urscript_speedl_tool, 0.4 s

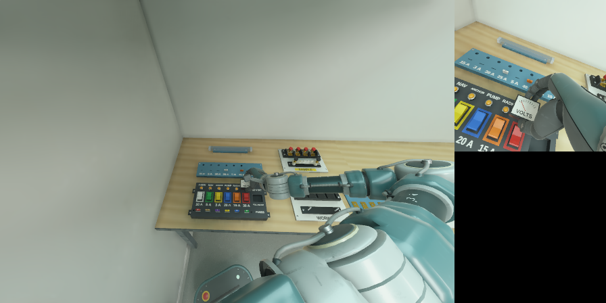R 91 630 350, -36 93 2, 6 1 100, 38, tips 16 20 124, 24 73 126, 6 73 125, -10 43 56, -22 42 51. Base. Camera 732, 0 75 66, 100 0 0

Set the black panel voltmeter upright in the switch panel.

speedl(in_tool([-0.141, -0.089, 0.004, 0.00, 0.00, 0.00]), a=5)
rq_move(193)
set_thumb([0.000, 0.000, 0.000])
set_index([0.000, 0.000, 0.000])
set_middle([0.000, 0.000, 0.000])
set_ring([0.000, 0.000, 0.000])
set_little([0.000, 0.000, 0.000])
set_base([0.000, 0.000, 0.000])
